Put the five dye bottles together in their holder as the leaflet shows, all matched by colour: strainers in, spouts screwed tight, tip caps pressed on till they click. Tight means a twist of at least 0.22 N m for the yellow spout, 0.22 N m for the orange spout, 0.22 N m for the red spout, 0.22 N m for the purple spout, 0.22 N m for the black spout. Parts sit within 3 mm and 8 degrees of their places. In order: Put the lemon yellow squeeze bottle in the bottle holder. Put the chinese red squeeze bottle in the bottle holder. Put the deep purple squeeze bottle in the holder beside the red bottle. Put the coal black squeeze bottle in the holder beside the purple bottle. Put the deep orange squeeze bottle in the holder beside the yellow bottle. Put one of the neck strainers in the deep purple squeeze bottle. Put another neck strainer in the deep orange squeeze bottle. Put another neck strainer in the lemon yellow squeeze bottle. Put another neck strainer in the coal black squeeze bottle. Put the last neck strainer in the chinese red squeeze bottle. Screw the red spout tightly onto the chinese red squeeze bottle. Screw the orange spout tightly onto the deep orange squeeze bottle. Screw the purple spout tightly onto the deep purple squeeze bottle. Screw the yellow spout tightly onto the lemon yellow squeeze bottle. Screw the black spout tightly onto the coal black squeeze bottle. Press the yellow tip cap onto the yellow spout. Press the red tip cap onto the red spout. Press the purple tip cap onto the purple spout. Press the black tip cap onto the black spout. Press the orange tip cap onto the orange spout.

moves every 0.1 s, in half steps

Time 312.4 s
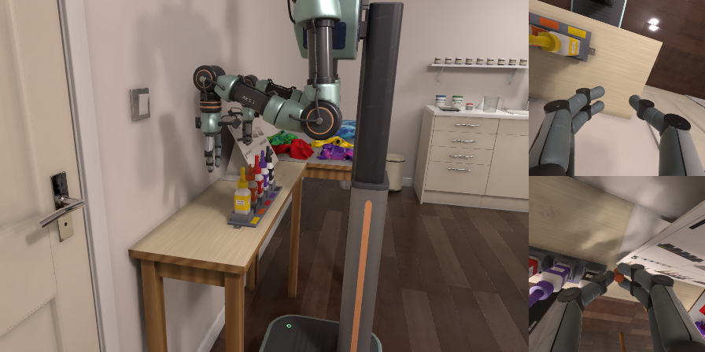C516 R484573646498600509489490599003t500489646i512509647m488509647e563529626 L465565513500600500497500400034t500526645i512475646m488475646e537529491

R461466438500494500500
R476478459
R489488476500498500500
R496494489
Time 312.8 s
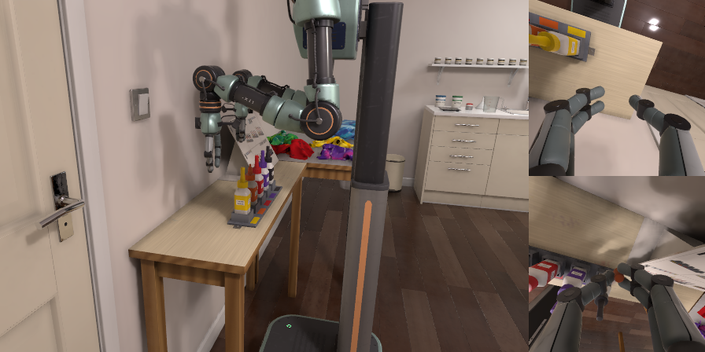C516 R479569638498600509486490599003t500489646i512509647m488509647e555530612 L465565513501600500497500400034t500526645i512475646m488475646e538529491

hold
hold
hold
hold
B497506500
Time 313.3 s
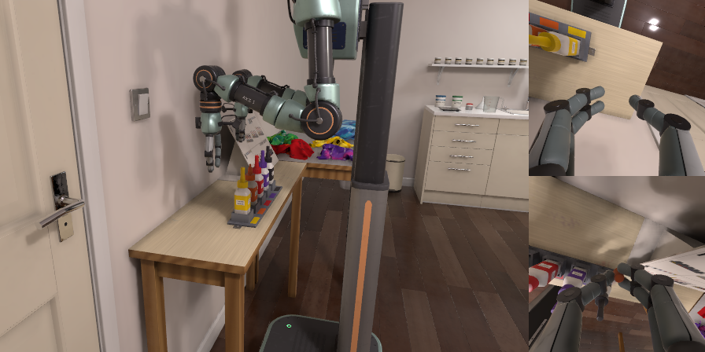C516 R478569638498600509486490599003t500489646i512509647m488509647e554530612 L465565513500600500497500400034t500526645i512475646m488475646e538529491

B493516500
B488527500
B483537501
B479546501
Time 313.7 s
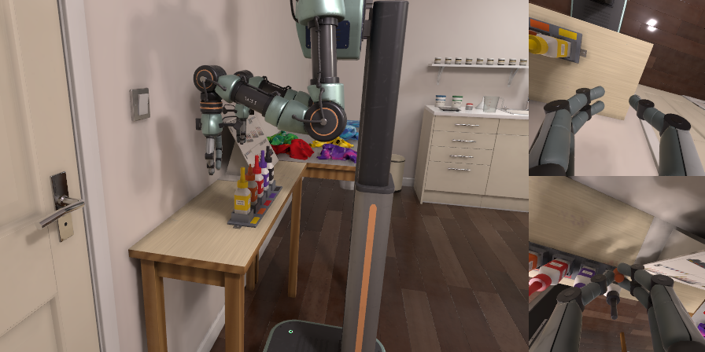C516 R480570631498600509486491599003t500489646i512509647m488509647e556530600 L466565506501600499497499400034t500526645i512475646m488475646e540529479

B476553501
B474558501
B473559501
B474558501
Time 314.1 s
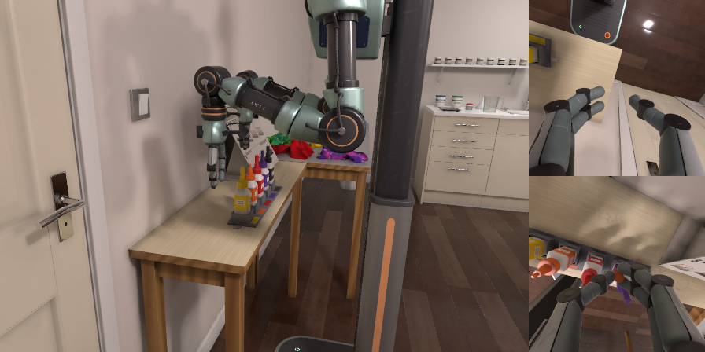C516 R485569600498600509486490599003t500489646i512509647m488509647e561530574 L472565475500600500498500400034t500526645i512475646m488475646e545529453

B475556501
Ri500498500 B477553501
B481544501
B484536501
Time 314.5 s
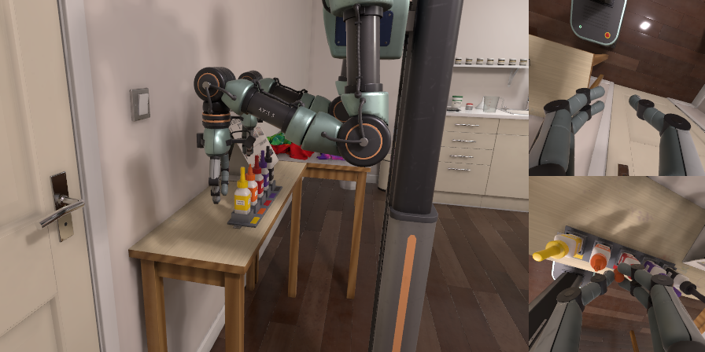C516 R489569575497599510485490598003t500489646i512509647m488509647e565530550 L476565450500600500498500400034t500526645i512475646m488475646e549529429

B488526500
B493514500
hold
hold
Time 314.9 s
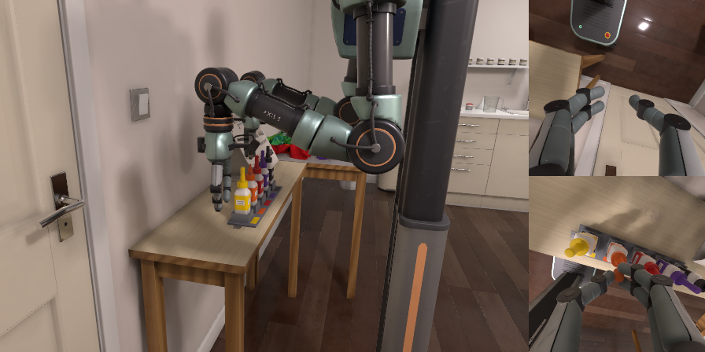C516 R491569567497599510485490598003t500489646i512509647m488509647e566530543 L478565442500600500498500400034t500526645i512475646m488475646e551529422

hold
hold
hold
hold
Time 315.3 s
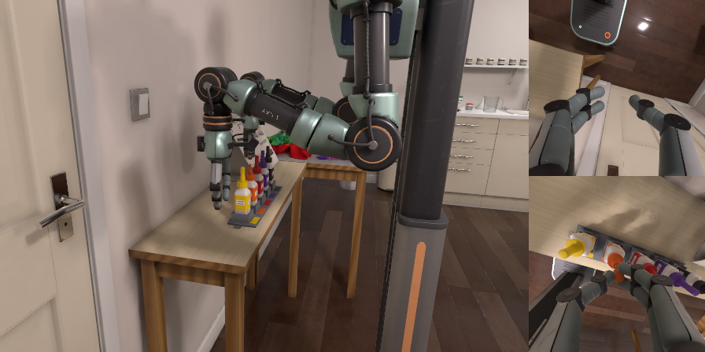C516 R490569568498600509485491598003t500489646i512509647m488509647e566530542 L478565444501600500498500400034t500526645i512475646m488475646e550529422

hold
hold
hold
hold
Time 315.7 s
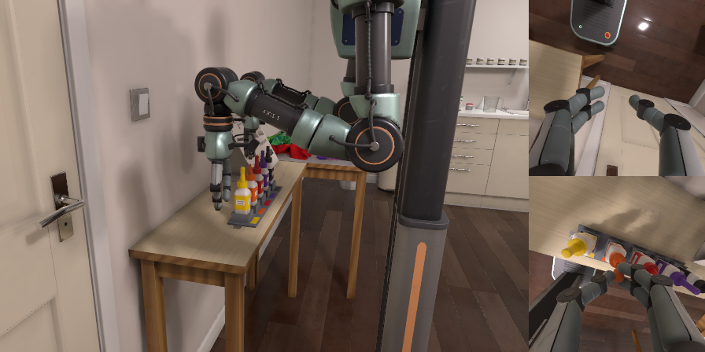C516 R490569568498600509485490598003t500489646i512509647m488509647e566530542 L478565443500600500498500400034t500526645i512475646m488475646e550529421

R504504502
R503510503
R503512503
R503508503
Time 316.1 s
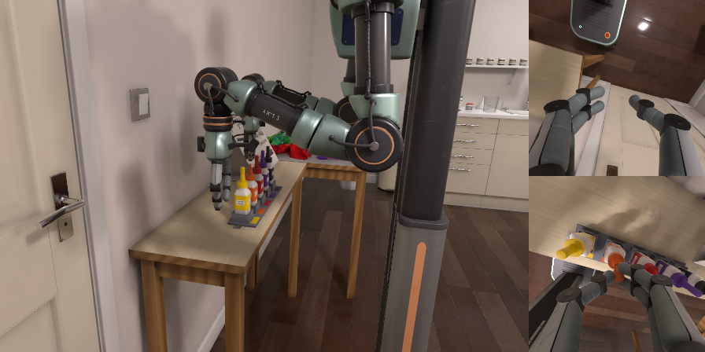C516 R490571568498600509485490598003t500489646i512509647m488509647e567530543 L478565443500600500498500400034t500526645i512475646m488475646e551529421

R503504503
R501502503
hold
hold
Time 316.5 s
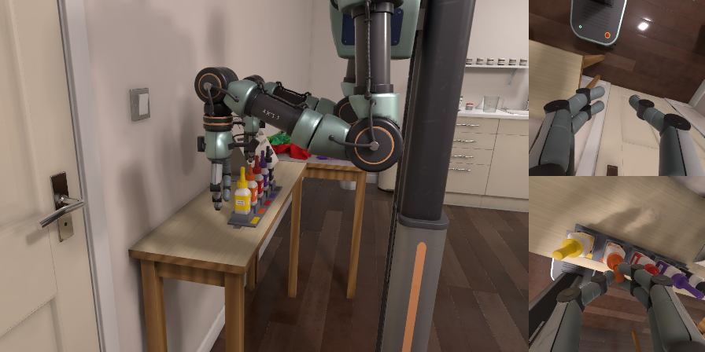C516 R490572569498600509485490598003t500489646i512509647m488509647e567530544 L478565443501600500498500400034t500526645i512475646m488475646e550529421

hold
R503498499t500506497i500496498m500494497
R503500499t500507497i500495498
R503504499
R503508499
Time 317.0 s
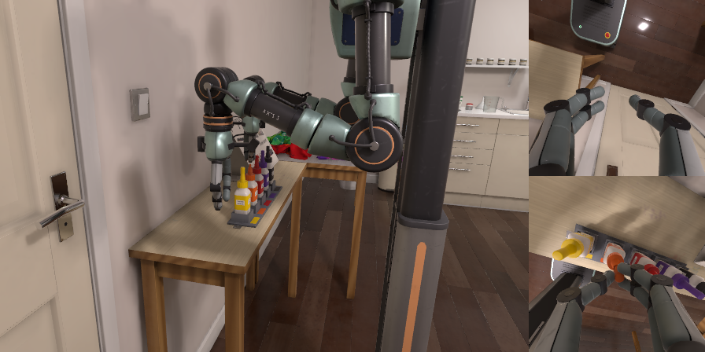C516 R490573569497600509485490598002t500489645i512509647m488508647e567530544 L478565443500600500498500400034t500526645i512475646m488475646e550529421

R503508499
R503508499
R503508499
R503508499
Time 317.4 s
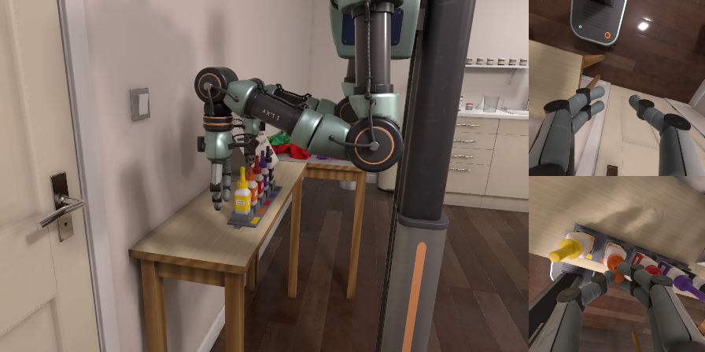C516 R490575569498600509485490598002t500489645i512509647m488508647e568530543 L478565443500600500498500400034t500526645i512475646m488475646e550529421

R502508501
R502508501
R503506499
hold
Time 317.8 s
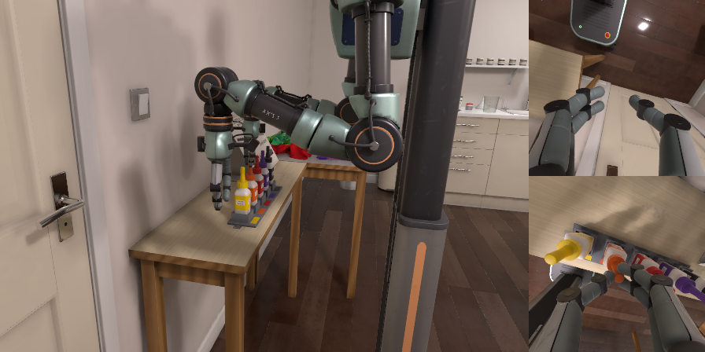C516 R490576569497600509485490598002t500489645i512509647m488508647e568530544 L478565443500600500498500400034t500526645i512475646m488475646e550529421

hold
hold
R502504501t500509496i500493497m500492497
R502506501t500511495
R504508500i500493497m500491497
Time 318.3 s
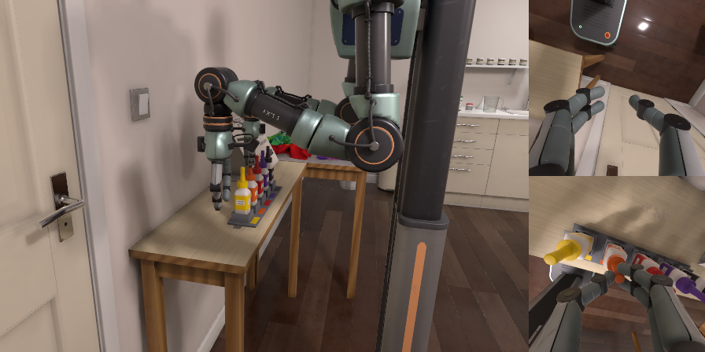C516 R490577569497600509485490598001t500490645i512508646m488508646e568530544 L478565443500600500498500400034t500526645i512475646m488475646e550529421

R504510500
R504512500
R502512501t500509496m500491496
Ri500492497
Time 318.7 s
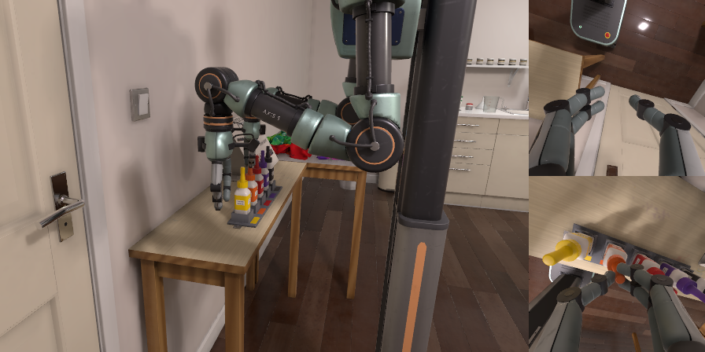C516 R490577569497599510485490598000t500491644i512508646m488508647e568530544 L478565443500600500498500400034t500526645i512475646m488475646e550529421

hold
R504510500
hold
Rm500492497
Rt500504498i500497498m500496498
R504506500t500494500i500507500m500506500
Rt500487501i500514501m500513501
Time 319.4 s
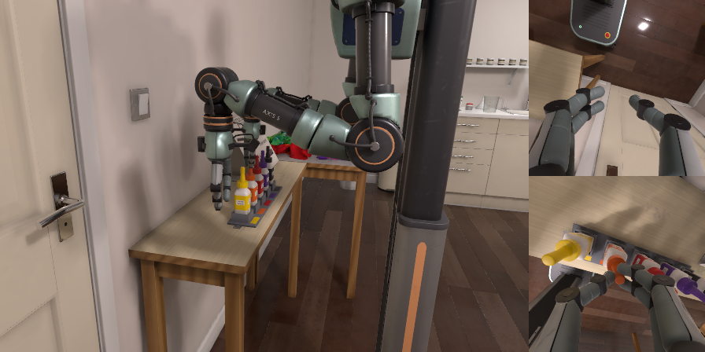C516 R491578569497599510485490598005t500488644i512510645m488510646e568530543 L478565443500600500498500400034t500526645i512475646m488475646e550529421

Rt500486501i500515501m500514501 L502498501
R502502501i500512501m500512501
Rt500496500i500505500m500505500
hold
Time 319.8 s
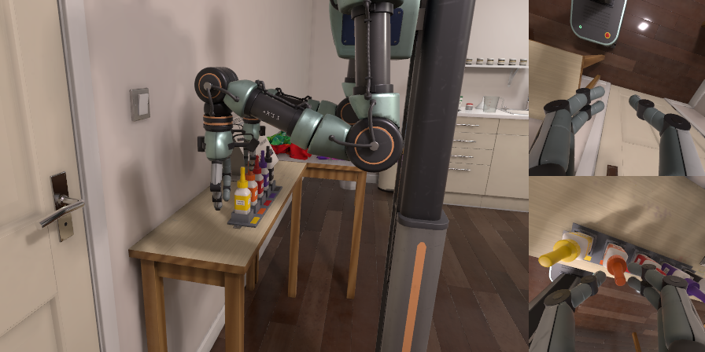C516 R491579569498600509485490598029t500476645i512523647m488523647e569530544 L478565443501600500498500400034t500526645i512475646m488475646e551529421

R503496499
R502486501
R502472501
R507458499
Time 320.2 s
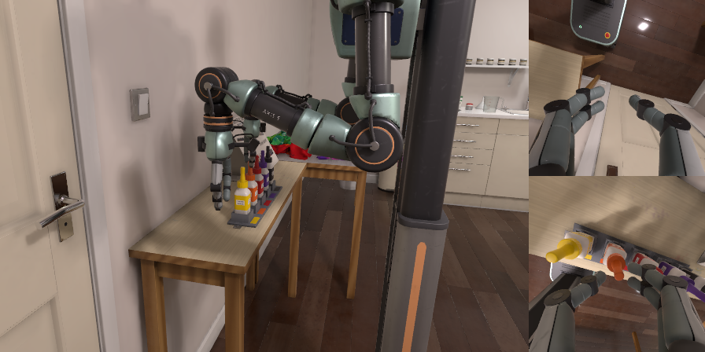C516 R491576569497600509485490598029t500476645i512523647m488523647e568530544 L478565443500600500498500400034t500526645i512475646m488475646e551529421

R518450494
R544456488
R571472482
R587486479
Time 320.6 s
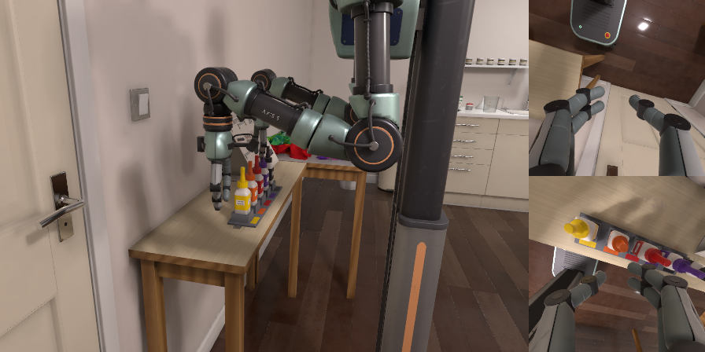C516 R501567566497600509485490598029t500476645i512523647m488523647e575530541 L478565443501600500498500400034t500526645i512475646m488475646e551529421

R591494476
R583500479
R565504485
R544504488
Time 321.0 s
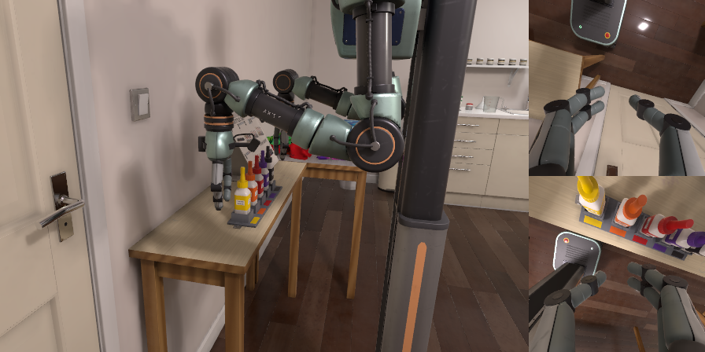C516 R517567562497600509485490598029t500476645i512523647m488523647e592526534 L478565443500600500498500400034t500526645i512475646m488475646e551529421

R527502492
R512500497
hold
hold
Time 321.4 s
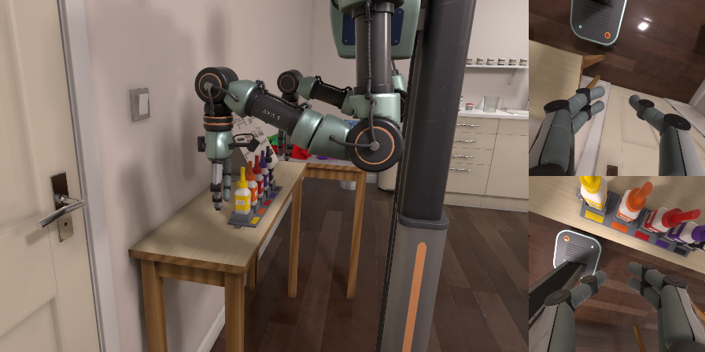C516 R520567561497600509485490598029t500476645i512523647m488523647e595524532 L478565443500600500498500400034t500526645i512475646m488475646e550529421

hold
hold
hold
hold
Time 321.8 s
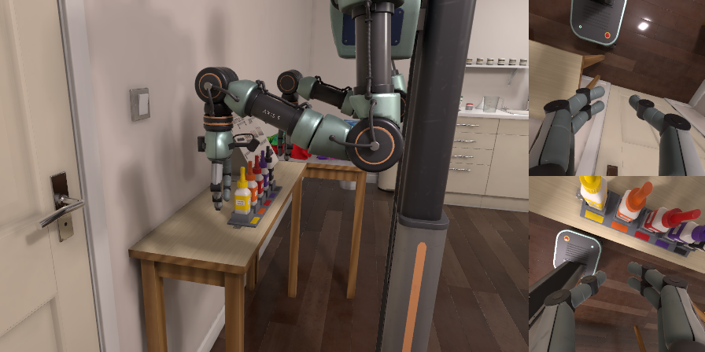C516 R520567561497600509485490598029t500476645i512523647m488523647e595524532 L478565443500600500498500400034t500526645i512475646m488475646e550529421

hold
hold
hold
hold
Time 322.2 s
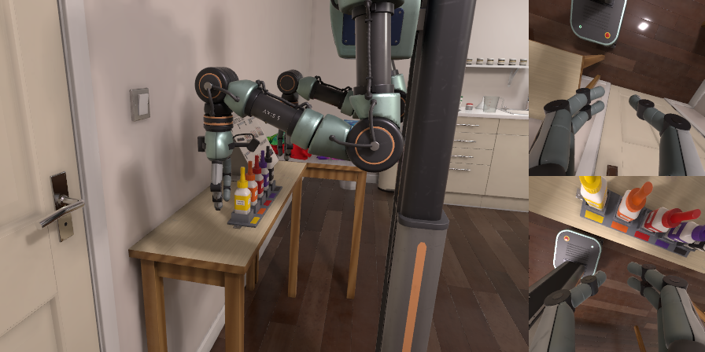C516 R520567561497600509485490598029t500476645i512523647m488523647e595524532 L478565443500600500498500400034t500526645i512475646m488475646e550529421

done
